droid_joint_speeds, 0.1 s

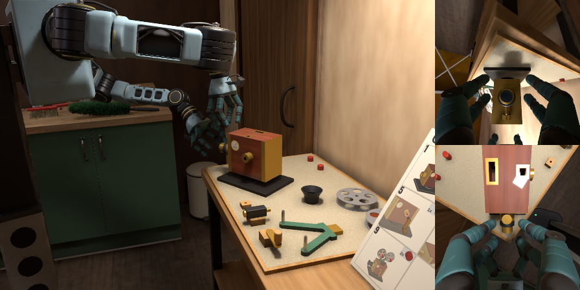R joints 79 28 -86 92 73 -96 -131, 494 -117 185, 5 -16 -99, -97 -26 -1, 34, tips 19 -25 131, 19 25 132, -19 25 131, -19 -25 131. L joints 39 27 -65 88 74 -41 -128, 482 -52 86, 18 -75 -64, 97 23 0, 57, tips 19 37 131, 19 -37 131, -19 -37 131, -19 37 131. Torso joints 826. Base. Camera -81 -1028 456, 48 82 -31, 85 -52 -5

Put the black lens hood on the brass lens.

[0.07, -0.02, 0.07, -0.02, 0.08, -0.13, 0.01, 0.69, 0.000, 0.000, 0.000, 0.000, 0.000, 0.000, 0.000, 0.000, 0.000, 0.000, 0.000, 0.000, -0.02, 0.03, 0.01, 0.02, 0.01, 0.01, -0.02, 0.48, 0.000, 0.000, 0.000, 0.000, 0.000, 0.000, 0.000, 0.000, 0.000, 0.000, 0.000, 0.000, 0.000, 0.000, 0.000, 0.00]
